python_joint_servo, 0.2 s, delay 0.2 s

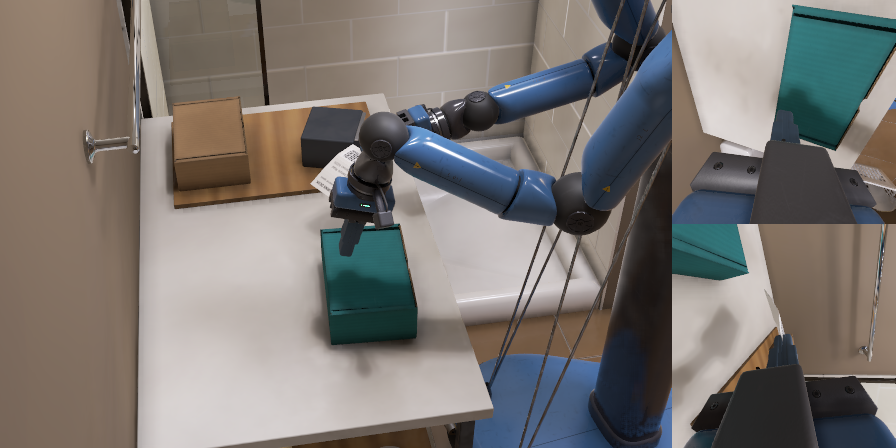R joints 6 -37 116 -94 5 4, 413 -229 1000, 98 -1 -20, 20 -3 98, 0. L joints -26 15 100 -4 -99 -77, 531 11 1002, 27 -6 -96, -94 20 -28, 0. Torso joints 792. Base. Camera 867 1162 2057, -20 -74 -64, -96 29 -3
right.servo_j([0.097, -0.648, 2.020, -1.633, 0.085, 0.072])
right.gripper.move(0.000)
left.servo_j([-0.455, 0.268, 1.739, -0.065, -1.735, -1.350])
left.gripper.move(0.000)
torso.move(0.792)
base.move(0.000, 0.000, 0.000)

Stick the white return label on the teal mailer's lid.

right.servo_j([0.144, -0.513, 1.938, -1.682, 0.573, 0.050])
left.gripper.move(0.004)
